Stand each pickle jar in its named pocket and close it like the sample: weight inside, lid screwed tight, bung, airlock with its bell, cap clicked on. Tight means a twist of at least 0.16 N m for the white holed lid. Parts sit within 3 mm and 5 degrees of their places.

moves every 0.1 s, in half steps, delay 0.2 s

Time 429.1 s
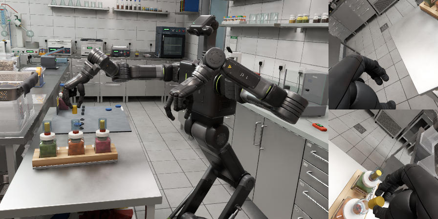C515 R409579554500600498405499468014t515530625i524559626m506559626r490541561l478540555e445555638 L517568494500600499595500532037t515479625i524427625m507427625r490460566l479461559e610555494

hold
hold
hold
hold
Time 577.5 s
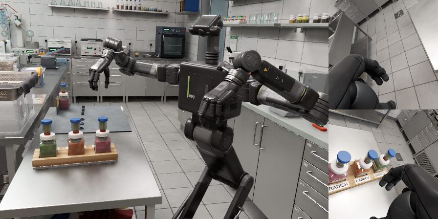C515 R427568601500600500446500416059t515510624i524583625m506584625r490540566l479539560e450553692 L543568477500600499587500548037t515479625i524427625m507427625r490460566l479461559e634555493

hold
hold
hold
hold
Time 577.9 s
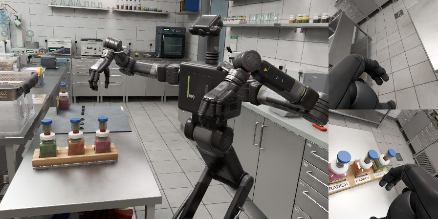C515 R427568601500600500446500416059t515510624i524583625m506584625r490540566l479539560e450553692 L543568477500600499587500548037t515479625i524427625m507427625r490460566l479461559e634555493

hold
hold
R484512488494506495500t500498500i500502500m500502500
R467526475489512491500t500493500i500508500m500507500
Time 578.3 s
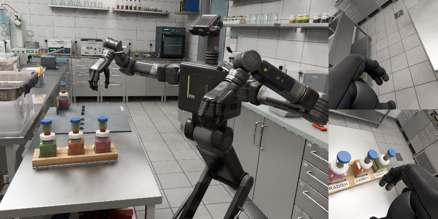C515 R427568601500600500446500416059t515510624i524583625m506584625r490540566l479539560e450553692 L543568477500600499587500548037t515479625i524427625m507427625r490460566l479461559e634555493

R449542463483518486500t500489500i500511500m500511500
R438548456479522486500i500509500
R435552453476524482500
R435552453476524482500
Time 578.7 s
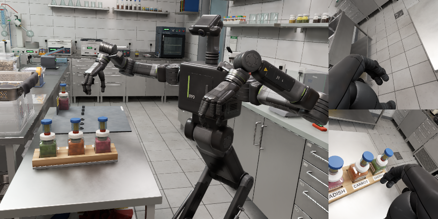C515 R420574596507599492439497421076t515501624i524593626m506593625r490540566l479539560e449554691 L543568477500600499587500548037t515479625i524427625m507427625r490460566l479461559e634555493

R435552453476524484500
R437554450476524484500
R437552452476524484500
R437554452478524482500
